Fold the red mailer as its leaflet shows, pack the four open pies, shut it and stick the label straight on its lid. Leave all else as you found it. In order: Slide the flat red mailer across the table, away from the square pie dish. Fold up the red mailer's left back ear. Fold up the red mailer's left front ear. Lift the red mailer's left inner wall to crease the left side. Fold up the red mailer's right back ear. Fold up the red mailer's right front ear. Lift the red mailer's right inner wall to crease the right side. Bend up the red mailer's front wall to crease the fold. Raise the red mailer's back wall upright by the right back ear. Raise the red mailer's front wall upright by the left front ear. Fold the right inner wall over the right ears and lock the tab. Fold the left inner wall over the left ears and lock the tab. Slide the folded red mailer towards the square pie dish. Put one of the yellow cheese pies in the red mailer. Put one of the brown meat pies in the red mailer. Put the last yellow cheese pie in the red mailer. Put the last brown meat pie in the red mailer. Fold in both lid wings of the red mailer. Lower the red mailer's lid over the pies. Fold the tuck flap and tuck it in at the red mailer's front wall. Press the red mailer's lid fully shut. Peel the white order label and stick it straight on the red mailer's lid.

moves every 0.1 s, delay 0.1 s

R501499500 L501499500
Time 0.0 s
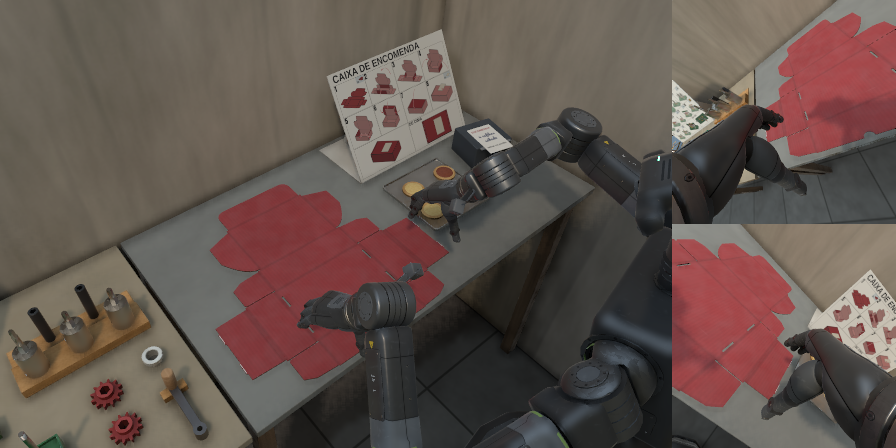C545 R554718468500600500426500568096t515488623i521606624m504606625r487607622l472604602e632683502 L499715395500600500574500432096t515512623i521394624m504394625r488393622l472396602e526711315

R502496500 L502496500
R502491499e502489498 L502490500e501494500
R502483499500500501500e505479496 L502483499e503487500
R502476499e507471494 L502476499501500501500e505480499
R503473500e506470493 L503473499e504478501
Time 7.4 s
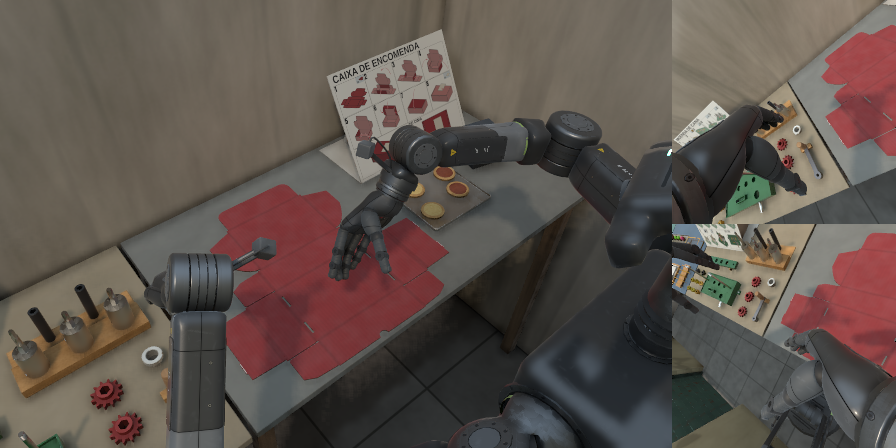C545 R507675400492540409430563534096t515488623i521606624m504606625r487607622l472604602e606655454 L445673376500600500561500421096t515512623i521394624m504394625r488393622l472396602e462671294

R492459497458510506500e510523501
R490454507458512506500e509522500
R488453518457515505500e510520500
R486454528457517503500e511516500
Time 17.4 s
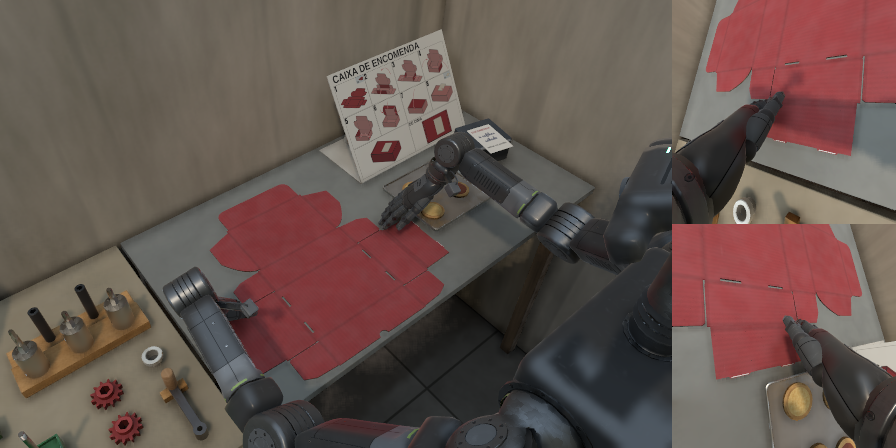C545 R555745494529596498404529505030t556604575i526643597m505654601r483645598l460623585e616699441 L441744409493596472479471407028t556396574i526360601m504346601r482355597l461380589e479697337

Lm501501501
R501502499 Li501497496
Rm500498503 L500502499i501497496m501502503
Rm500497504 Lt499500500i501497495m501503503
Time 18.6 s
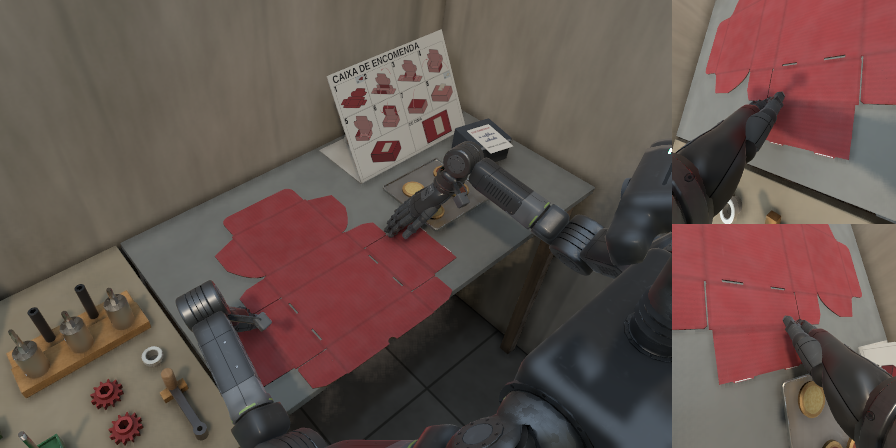C545 R560745486527596499404527506030t556604575i526643597m502653602r483645598l460623585e625705437 L449745401493596474479473406028t555396574i526360601m503347602r482355597l461379588e481705326

R526501466499498498500 L527501463i500499499m504503504
R527501465m504498502 L529501463498500499500i501496495m504503503
R525500466 L528501465497499499500i501496494m503502502
R522501470 L525501468
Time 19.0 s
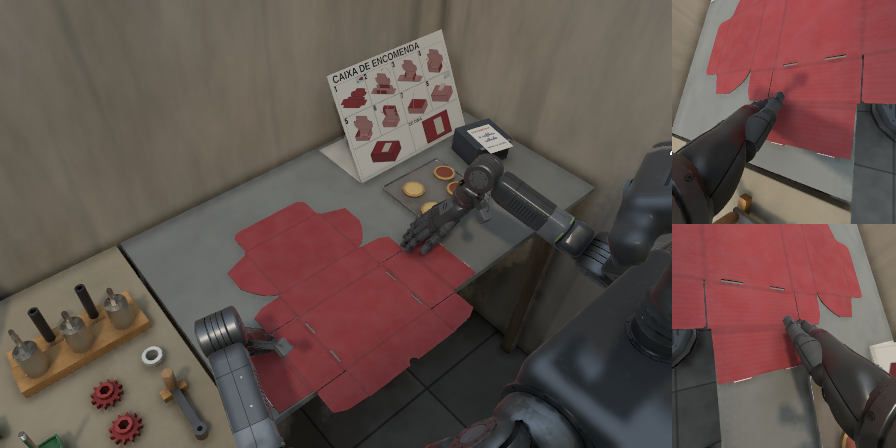C545 R569745473527596500404527505029t556604575i526643597m504653603r483645598l460623585e638711431 L459744388493596474480473406028t556396574i527359600m504348603r482355597l461379588e484711310

R518501476 L519501474i500498497
R513501483 L514501481i500500499
R508500493 L505500490m503502502
R504498504 L495498496i500500499m503502502
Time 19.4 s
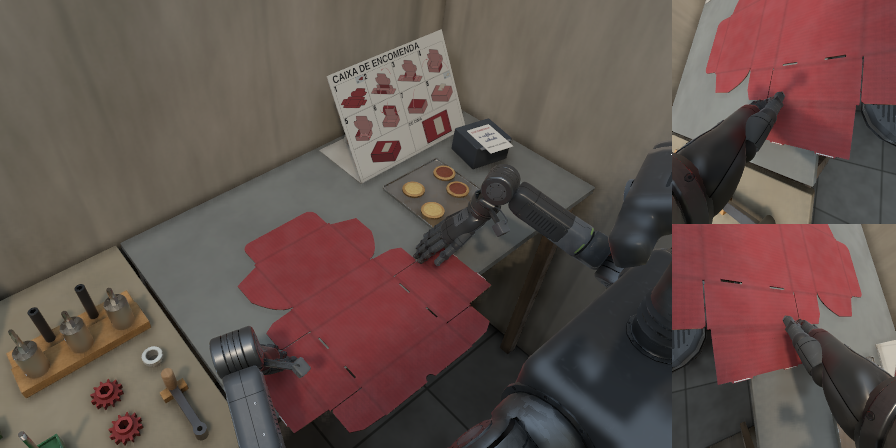C545 R574745467528596499404528504029t556604575i526643597m505653602r483645598l460623585e645712427 L464744380494596473481472406028t556396574i526360602m505347602r482355597l461379588e486712302

R503494511m502499502 L488495500i500496495
R501490513499499499500 L487490502i500495493
R500483510 L491484502i500495494
R500476504m498501499 L496476501m498499499
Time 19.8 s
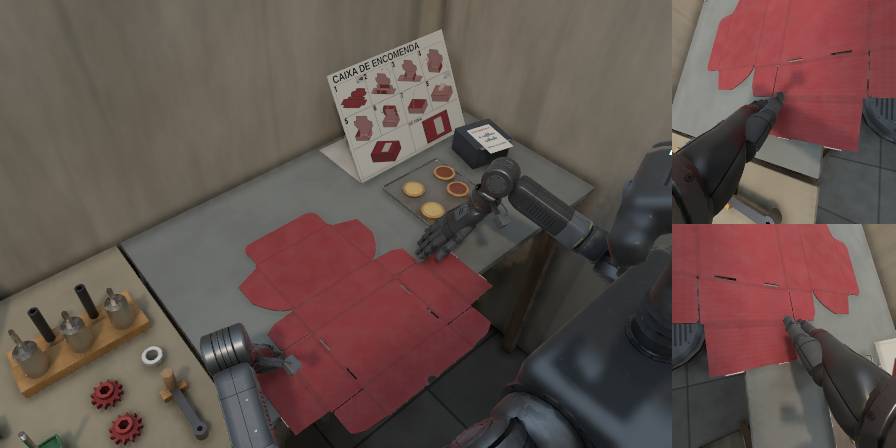C545 R575741471528596498404529503029t556604575i526643597m507652604r483645598l460623585e643710430 L460741381494596472480471406027t556396574i526359600m507349604r482355597l461379588e483710305

R501476501m497501498 L499477500m497498498
L501485499i501500500
L501495499
R500499499m500501499
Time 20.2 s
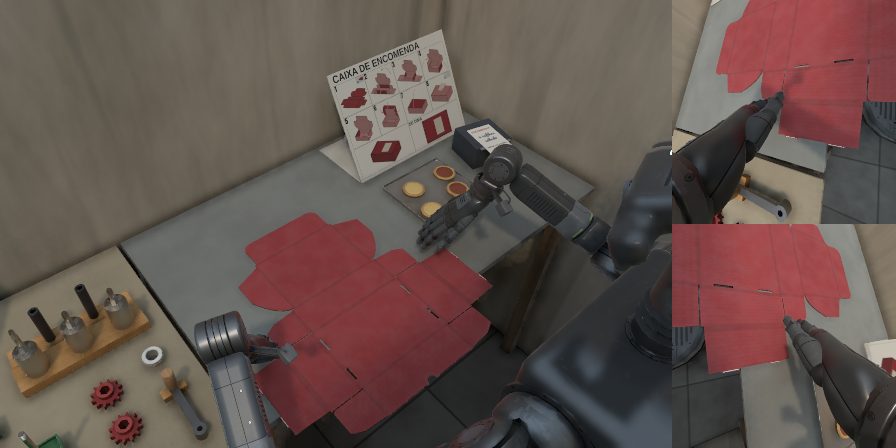C545 R575736471529596499404529503030t556604575i526643597m504653602r483645598l460623585e643708432 L460735381494596471480471407028t556396574i527360601m504347602r482355597l461379588e481708306

Li500500499
hold
hold
R503500484500494501500 L494504501504506499500i500496496
R504501468500489502500 L488509503508511497500i500494493
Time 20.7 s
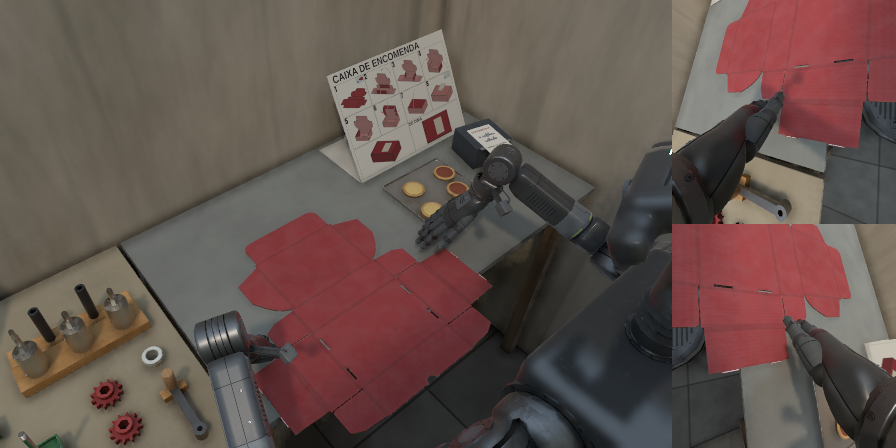C545 R575736470528596499404528501030t556604575i526643597m504654602r483645598l460623585e643708432 L459736381494596473478472407027t556396574i526362603m504347602r482355597l461379588e481708306

R505502458500486502500e515510485 L484512504509514495500i500495494
R505502458499485502500e513509485 L485512505509515495500
R504502459499485502500e512508486 L485511506510515496500i500500499
R504502460499485502500 L485512507510515496500i500500499
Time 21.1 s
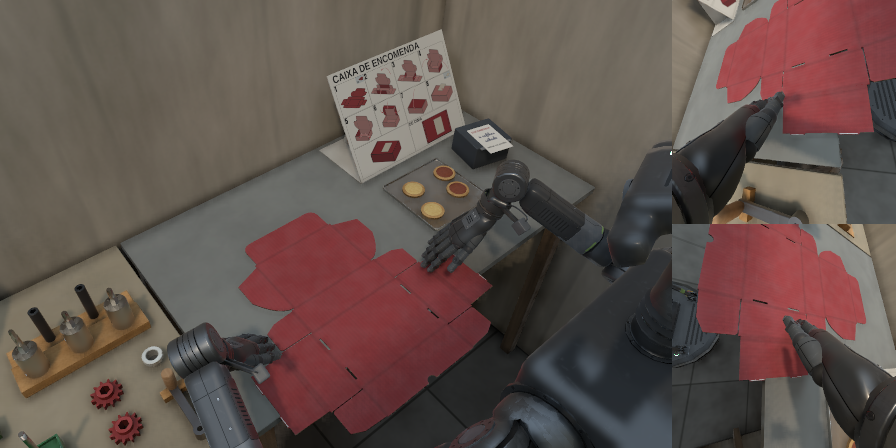C545 R576737454525597504405526482030t556604575i526643597m504654602r483645598l460623585e649712426 L453741384496599486458486410028t556396574i526360601m504347602r482355597l460379587e481707307

R503502460499485502500 L485512508509515495500i500500499
R502502461499485502500 L486512510509515495500i501496495
R501503460498485502500 L486513511509516496500
R501503460498485502500 L488512510509515496500
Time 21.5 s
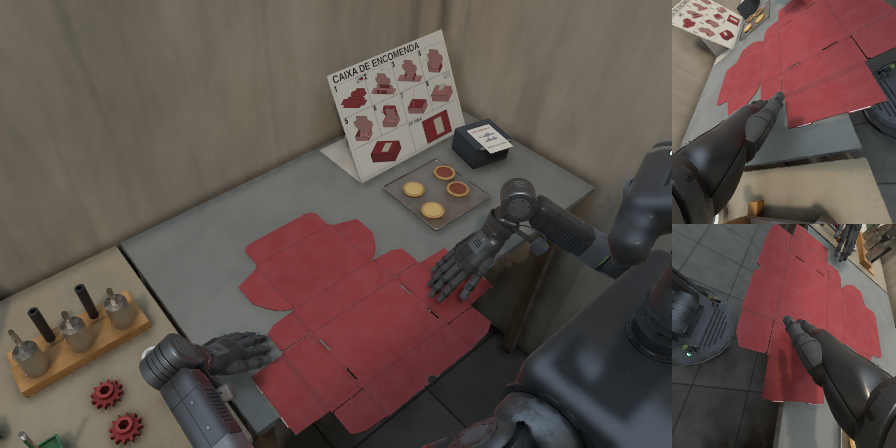C545 R577738438521597508410523462030t556604575i526643597m504654602r483645598l460623585e653714422 L447747388501600499440500420028t556396574i526360602m504347602r482355597l460378587e479705314

R501503461499486502500 L492507506506509498500
R500502460499485502500 L497502503503504499500
R499502461499485502500
R499502460499485502500e498508490 Li500497496l500499499
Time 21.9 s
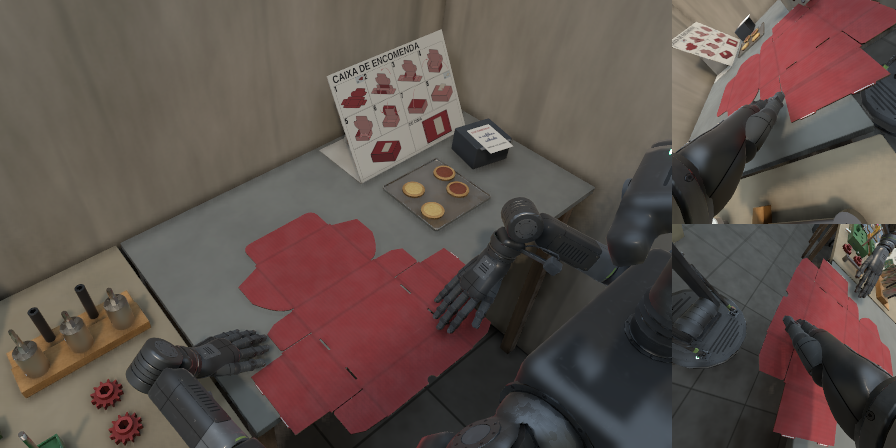C545 R576739423517598511419520444030t556604575i526643597m504654602r483645598l460623585e655716418 L445749390504600504433506426028t556396574i527360601m504347602r482355597l460378587e478702319

R498503461499486502500e496509489
R497504461499486502500e495509489
R497509459499490501500 Ll500499499
R497513460499494501500
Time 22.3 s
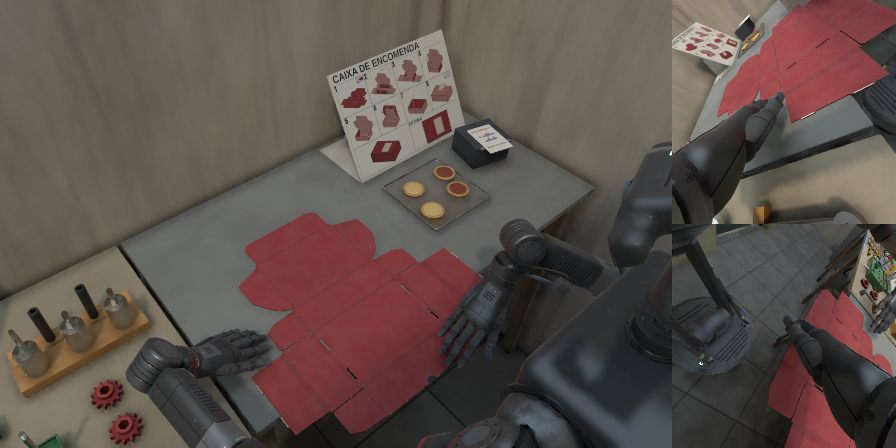C545 R575741407512598513430518430030t556604575i526643597m504654602r483645598l460623585e653719414 L445749390504600504433506426028t556396574i526360601m504347602r482355597l460377586e478703319

R498510473 Ll500499499
R499504488
hold
hold
